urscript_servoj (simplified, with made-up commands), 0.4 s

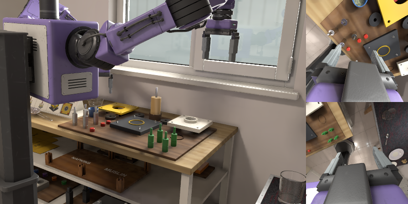R joints 160 65 36 99 -21 -123 66, 455 -398 418, 0 0 -100, 0 -100 0, 94. L joints 141 41 23 121 -50 -60 124, 430 242 188, -1 0 -100, 86 -51 0, 94. Torso joints 823. Base. Camera -462 -974 515, 70 67 -24, 70 -72 4
right: servoj([2.7992, 1.1309, 0.6231, 1.7250, -0.3747, -2.1512, 1.1475])
right: rq_move(0)
left: servoj([2.4629, 0.7138, 0.4044, 2.1102, -0.8752, -1.0494, 2.1718])
left: rq_move(0)
set_torso([0.823])
set_base([0.000, 0.000, 0.0000])

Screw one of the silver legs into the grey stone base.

right: servoj([2.8210, 1.1505, 0.6141, 1.7394, -0.3750, -2.1654, 1.1574])
left: servoj([2.4656, 0.7084, 0.4063, 2.1147, -0.8764, -1.0468, 2.1788])
set_base([0.024, 0.001, 0.0507])
